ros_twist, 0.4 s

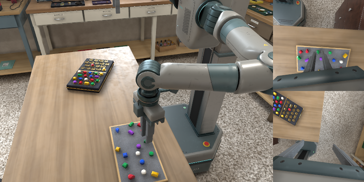R 460 -247 259, 0 0 -100, 0 -100 0, 128. L 473 575 43, 0 0 -100, -23 97 0, 24. Base. Camera 615 1064 629, -17 -78 -60, -98 21 0

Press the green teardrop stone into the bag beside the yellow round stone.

right_twist: {linear: {x: 0.000, y: 0.000, z: 0.000}, angular: {x: 0.00, y: 0.00, z: 0.00}}
right_gripper: {position: 0.128}
left_twist: {linear: {x: 0.001, y: -0.004, z: 0.002}, angular: {x: 0.00, y: 0.00, z: 0.00}}
left_gripper: {position: 0.024}
cmd_vel: {linear: {x: 0.000, y: 0.000}, angular: {z: 0.000}}
